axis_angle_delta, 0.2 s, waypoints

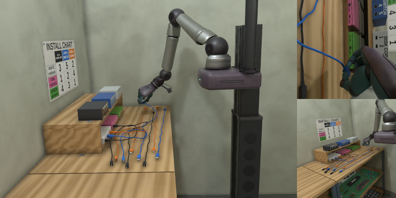R 478 -273 79, 40 -41 -82, 72 69 0, 4, tips 18 33 107, 18 59 108, 6 45 63, -10 43 56, -22 42 51. Base. Camera 341 1432 496, 5 -97 -22, -100 -4 -5

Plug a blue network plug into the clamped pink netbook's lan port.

position: 1.0 6.0 0.1; rotation: 0.00 0.01 1.00 11.5; gripper: 0.0; thumb: 0.1 1.3 -0.7; index: 0.2 -1.2 -0.7; middle: 0.0 0.0 0.0; ring: 0.0 0.0 0.0; little: 0.0 0.0 0.0
base: 0.0 0.0 0.0
